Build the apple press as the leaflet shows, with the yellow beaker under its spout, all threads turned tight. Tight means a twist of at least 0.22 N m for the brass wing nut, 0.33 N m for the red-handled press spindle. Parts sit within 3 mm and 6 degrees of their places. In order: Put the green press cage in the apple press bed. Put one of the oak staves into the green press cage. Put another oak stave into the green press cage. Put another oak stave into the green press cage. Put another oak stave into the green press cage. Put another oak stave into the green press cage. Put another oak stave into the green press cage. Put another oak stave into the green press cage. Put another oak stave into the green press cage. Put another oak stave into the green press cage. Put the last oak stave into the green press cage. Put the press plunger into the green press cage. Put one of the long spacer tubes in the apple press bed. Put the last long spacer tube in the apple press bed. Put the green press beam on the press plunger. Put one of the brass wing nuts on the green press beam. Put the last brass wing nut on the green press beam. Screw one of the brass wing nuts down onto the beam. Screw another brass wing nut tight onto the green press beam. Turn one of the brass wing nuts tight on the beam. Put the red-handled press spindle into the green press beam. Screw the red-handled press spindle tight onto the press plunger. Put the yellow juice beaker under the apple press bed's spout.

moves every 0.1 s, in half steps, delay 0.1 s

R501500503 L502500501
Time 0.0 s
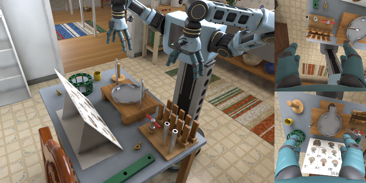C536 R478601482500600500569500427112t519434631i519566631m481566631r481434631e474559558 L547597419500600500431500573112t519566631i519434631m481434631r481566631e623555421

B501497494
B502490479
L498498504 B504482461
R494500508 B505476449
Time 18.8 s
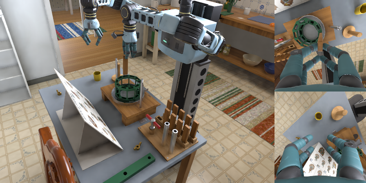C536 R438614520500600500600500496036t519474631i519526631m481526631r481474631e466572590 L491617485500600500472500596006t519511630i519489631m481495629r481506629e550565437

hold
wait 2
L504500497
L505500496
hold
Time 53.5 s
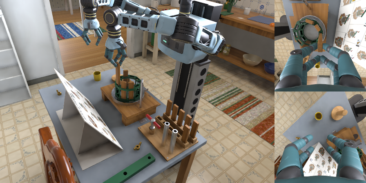C536 R438614520500600500600500496036t519474631i519526631m481526631r481474631e466572590 L475617465501600501417502444006t519511630i519489631m481495628r481506628e547566439

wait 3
L505500498
L506500497
hold
hold
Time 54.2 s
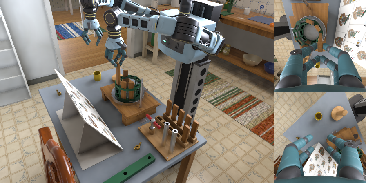C536 R438614520500600500600500496036t519474631i519526631m481526631r481474631e466572590 L475618465501600501417502444006t519511630i519489631m481495628r481506628e547566439

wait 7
L503500499
L503502499
L503506499
L503508499
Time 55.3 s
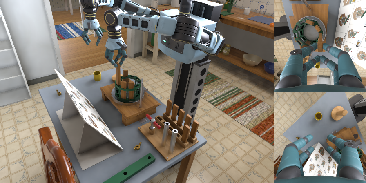C536 R438614520500600500600500496036t519474631i519526631m481526631r481474631e466572590 L475618464501600501417502444006t519511630i519489631m481495628r481506628e548566439

L503512499
L503514499
hold
L504506500
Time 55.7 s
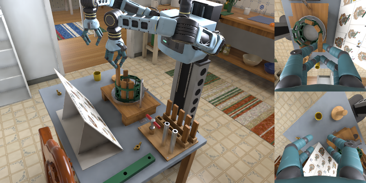C536 R438614520500600500600500496036t519474631i519526631m481526631r481474631e466572590 L475620464501600501417502444006t519511630i519489631m481495628r481506628e547567438

hold
hold
hold
L503514499
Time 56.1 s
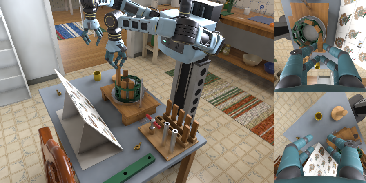C536 R438614520500600500600500496036t519474631i519526631m481526631r481474631e466572590 L475620464501600501417502444006t519511630i519489631m481495628r481506628e547567438

L503530499
L503552499
L503566499e494522495
L503570499e494522495
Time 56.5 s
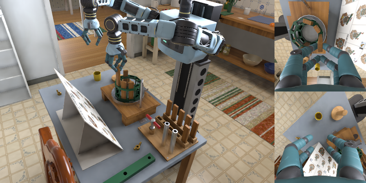C536 R438614520500600500600500496036t519474631i519526631m481526631r481474631e466572590 L475625464501600501417502444006t519511630i519489631m481495628r481506628e547568438

L504566502502502501500
L504556502
L504544500
L504534500
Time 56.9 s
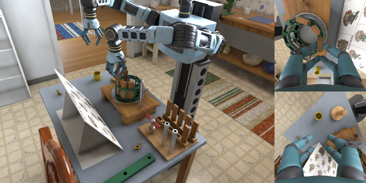C536 R438614520500600500600500496036t519474631i519526631m481526631r481474631e466572590 L475635464501600501417502444006t519511630i519489631m481495628r481506628e546572437

L503526499
L503516499
hold
hold
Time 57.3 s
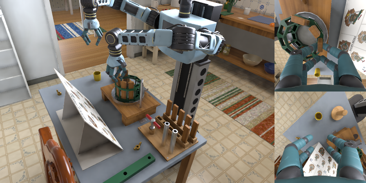C536 R438614520500600500600500496036t519474631i519526631m481526631r481474631e466572590 L475640464501600502417502445006t519511630i519489631m481495628r481506628e546574436

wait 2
Lt500494497i500512495m500508496r500492496
Lt500499500i500499500m500501500r500501500
Lt500502500i500498500m500498500r500502500
Lt500504500i500496500m500496500r500504500
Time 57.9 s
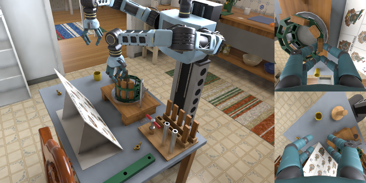C536 R438614520500600500600500496036t519474631i519526631m481526631r481474631e466572590 L475640464501600502417502445008t519512630i519488631m481495629r481507629e546574436

Lt500507500i500494500m500491501r500507501
Lt500507500m500490501r500508501
Lt500504501m500491502r500508502
Lm500494501
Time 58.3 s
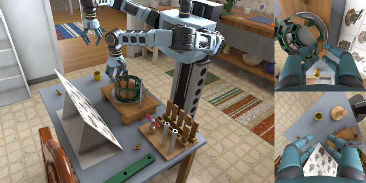C536 R438614520500600500600500496036t519474631i519526631m481526631r481474631e466572590 L475640464501600502417502445019t519518631i519482631m481488630r481513629e546574436

Lm500496501
Lr500502501
L503486499
L503462499
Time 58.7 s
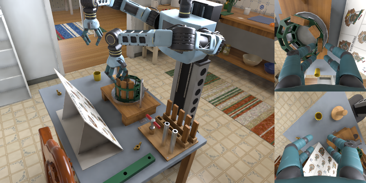C536 R438614520500600500600500496036t519474631i519526631m481526631r481474631e466572590 L475640464501600502417502445023t519519631i519481631m481482631r481518631e546574436

L511444474
L529438432
L545448388
L561462358
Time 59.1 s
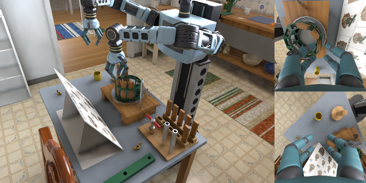C536 R438615520500600500600500496036t519474631i519526631m481526631r481474631e466572590 L476633461501600502417502445023t519519631i519481631m481481631r481519631e548571435

L578474351497500501500
L597480357
L617490372e620502434
L631500388e633508441
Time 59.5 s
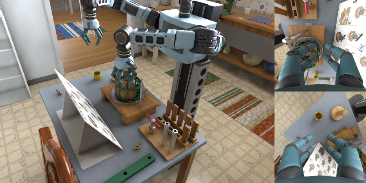C536 R438615520500600500600500496036t519474631i519526631m481526631r481474631e466572590 L489628437500600501417501445023t519519631i519481631m481481631r481519631e562571424

L643518403e641520447
L649534418e645534456
L655546428e651546466
L658552436e653556479
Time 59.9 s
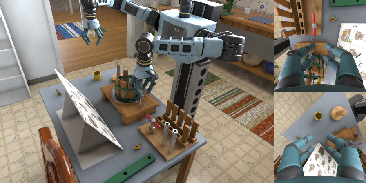C536 R438614520500600500600500496036t519474631i519526631m481526631r481474631e466572590 L510630422500600500417500445023t519519631i519481631m481481631r481519631e584573415

L657554438
L657554438
L652556433498500499500
L651556428
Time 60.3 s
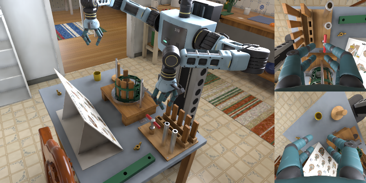C536 R438614520500600500600500496036t519474631i519526631m481526631r481474631e466572590 L534639412499600501417500445023t519519631i519481631m481481631r481519631e608582413

L631564435
L597574452
L562580472
L532576485
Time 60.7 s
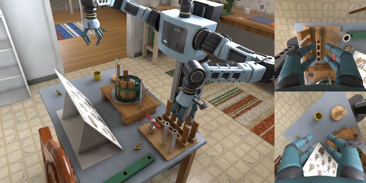C536 R438614520500600500600500496036t519474631i519526631m481526631r481474631e466572590 L553649402499600500417499445023t519519631i519481631m481481631r481519631e627595419

L513560496
L506536501
hold
hold
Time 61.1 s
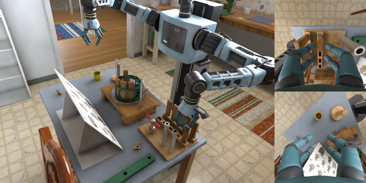C536 R438614520500600500600500496036t519474631i519526631m481526631r481474631e466572590 L555658401500600500417500445023t519519631i519481631m481481631r481519631e630597420

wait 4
L499498502
L498498504
hold
hold
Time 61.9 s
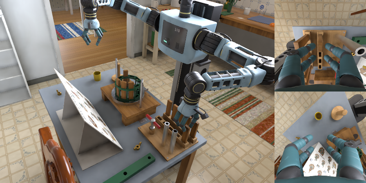C536 R438614520500600500600500496036t519474631i519526631m481526631r481474631e466572590 L555658401500600500417500445023t519519631i519481631m481481631r481519631e630597420

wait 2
Lt500494500i500505500m500504500r500495500
hold
Lt500494500i500505500m500505500r500494500
Lt500494500i500505500m500505500r500494500
